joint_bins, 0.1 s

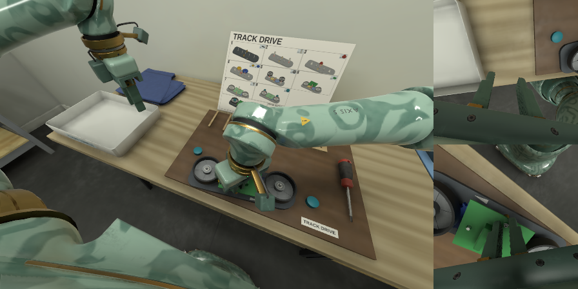R joints 110 6 -98 116 -116 96 31, 341 33 58, 0 0 -100, -76 65 0, 12. L joints 131 74 -98 119 154 -130 71, 408 351 191, 0 0 -100, -39 -92 0, 35. Torso joints 246. Base. Camera 177 28 424, 59 23 -78, 36 -93 0

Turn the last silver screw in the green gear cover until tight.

128 128 128 128 128 128 128 28 128 128 128 128 128 128 128 82 128 128 128 128
